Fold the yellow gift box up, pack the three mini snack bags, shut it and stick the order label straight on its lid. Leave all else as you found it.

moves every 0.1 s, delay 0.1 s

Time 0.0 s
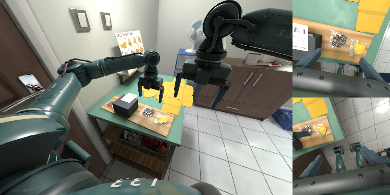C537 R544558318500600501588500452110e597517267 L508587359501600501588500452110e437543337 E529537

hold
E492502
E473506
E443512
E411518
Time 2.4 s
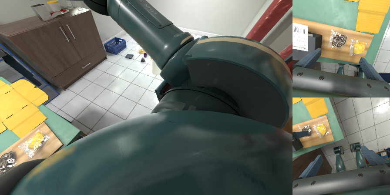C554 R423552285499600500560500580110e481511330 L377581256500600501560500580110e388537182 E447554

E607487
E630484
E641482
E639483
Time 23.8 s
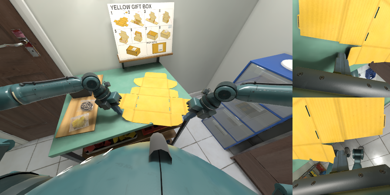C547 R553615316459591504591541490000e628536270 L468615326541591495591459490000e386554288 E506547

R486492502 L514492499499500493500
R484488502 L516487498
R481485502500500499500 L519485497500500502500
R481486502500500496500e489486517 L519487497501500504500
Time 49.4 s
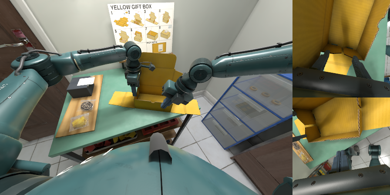C547 R526593320463593506592538487000e609518287 L489598352501600501486501401065e423544316 E506547

R569503507497499484500e520497478
R569508512497499485500
R568511516497500487500e518514485
R566514518498500487500
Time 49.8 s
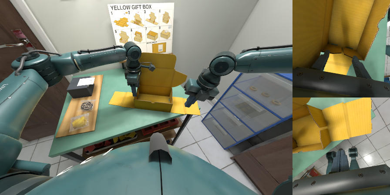C547 R555595323483599502598517486000e618517278 L489599352501600500486501401065e423544316 E506547

R561522523498500488500e509520497
R552528527498500490500e503521505
R539527524498500493500
R525520518499500495500
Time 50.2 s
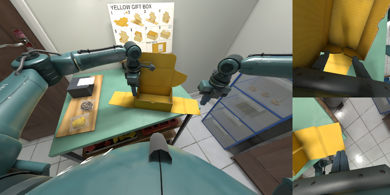C547 R578603333498600500599502486000e622525276 L489598352501600500486500401065e423544316 E506547

R512511510
hold
R501501501
hold
hold
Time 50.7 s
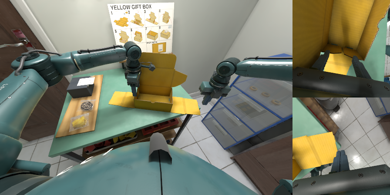C547 R583607336501600499599499486000e621527278 L489598352501600500486501401065e423544316 E506547

hold
R500501501
hold
R499501501
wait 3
R501510502
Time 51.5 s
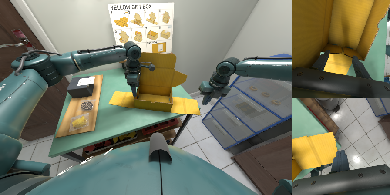C547 R583607337501600499599499486000e621527278 L489598352501600500486500401065e423544316 E506547

R502519504501500501500
R502522504
R501519503
R497515502
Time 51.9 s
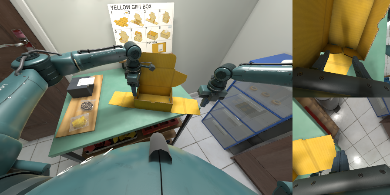C547 R583614338500600500599500486000e621530279 L489598352501600500486500401065e423544316 E506547

R495510501
R493504502
R491500502
R493494502
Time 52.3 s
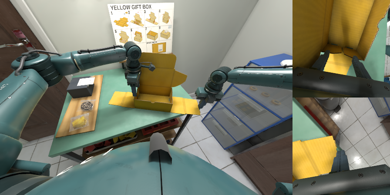C547 R582617338501600500599500486000e620532281 L489598352501600500486501401065e423544316 E506547

R493487502
R491482502e499490499
R489480502e499490499
R487480502501500506500e502493496
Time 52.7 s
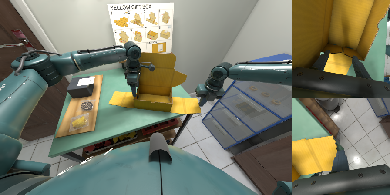C547 R580612338501600500599499485000e619530281 L489599352500600500486500401065e423545316 E506547

R484481503502500511500e506497492
R480486503503499518500e511504487
R477490504503499523500
R477496504503500523500
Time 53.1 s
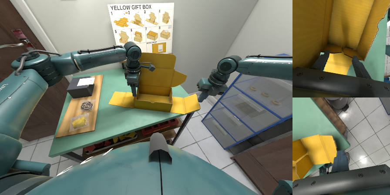C547 R575604339484599503598516486000e622528278 L489598352501600500486501401065e423544316 E506547

R481499504503500518500
R489499503502500511500
hold
hold
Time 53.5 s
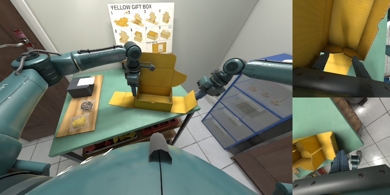C547 R569603340463593506592537487000e625533274 L489598352501600500486500401065e423544316 E506547

hold
R498501501500500505540
R495501501501500511540
R492502501502500515540
